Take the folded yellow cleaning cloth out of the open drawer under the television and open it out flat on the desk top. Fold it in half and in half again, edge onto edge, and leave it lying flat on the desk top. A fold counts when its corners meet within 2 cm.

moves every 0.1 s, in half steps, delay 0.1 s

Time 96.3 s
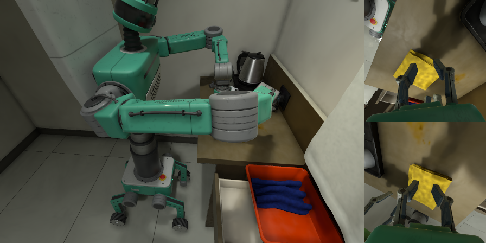C540 R573638409494594533492533406032e527559325 L550638433512599499568493573038e542571517

R501504529475500500500 L479502483492450498489
R501504529475500500500 L480504481492450498500
R501508529475500502500 L482508479494452499500
R501508531475500502500 L485510478494452501500e505514472
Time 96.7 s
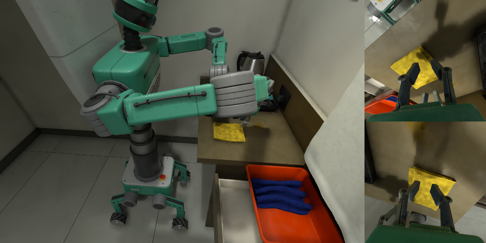C540 R573639415493598516492515401026e530556341 L546639429513599498538496592027e543571514

R499508529477500501500 L489512477494456501500e505522479
R499506522484500500500 L492510484496466499500
R501502515490500500500 L495504488497478497500
L496502493498490500500
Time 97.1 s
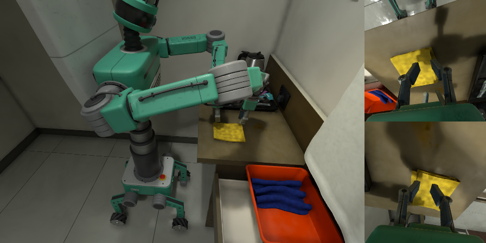C540 R574641421492600502492501400026e531556355 L544642425514599499511499599027e544574509

R498498501498500500500
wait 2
L498498500
hold
R497498495 L499498498
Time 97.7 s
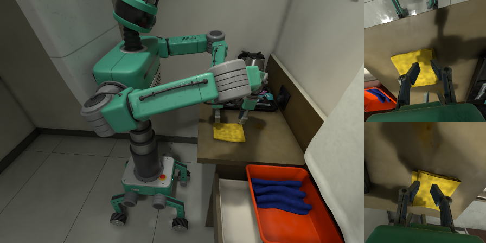C540 R574642422492600500492499400026e531557358 L544642425514599498508500600027e544574508

R497498493
hold
L497498497
hold
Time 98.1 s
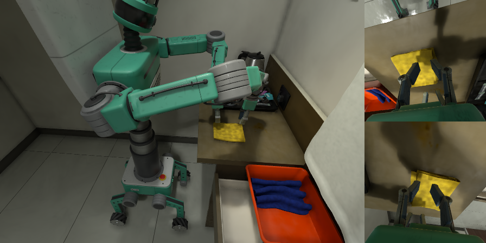C540 R574642421492600500492499400026e531557357 L544642424514599498508500600027e544574508

hold
R500506500 L498506500
R500518500 L497516497
R502530500502500500500 L497528497e501522496
